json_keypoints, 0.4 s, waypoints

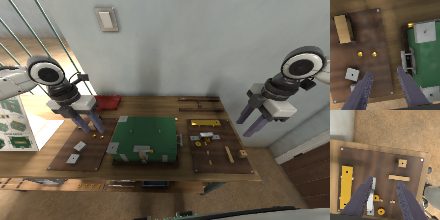R 375 -350 953, 0 0 -100, -99 13 0, 52. L 444 261 931, 0 0 -100, -13 -99 0, 52. Base. Head -6 46. Camera 150 -8 1318, 69 -7 -72, -10 -99 0
{"right": {"points": [375.0, -350.1, 1072.5, 410.9, -354.7, 952.6, 340.0, -345.6, 952.4]}, "left": {"points": [443.6, 261.2, 1050.7, 438.8, 224.8, 930.8, 448.5, 296.5, 930.5]}, "base": [0.0, 0.0, 0.000], "head": [-0.101, 0.799]}

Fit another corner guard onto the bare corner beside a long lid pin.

{"right": {"points": [375.0, -350.1, 1072.1, 410.9, -354.8, 952.2, 339.9, -345.7, 952.0]}, "left": {"points": [376.6, 377.3, 980.7, 370.5, 340.7, 860.9, 381.9, 412.2, 860.4]}, "base": [-0.2, 0.0, 0.000]}
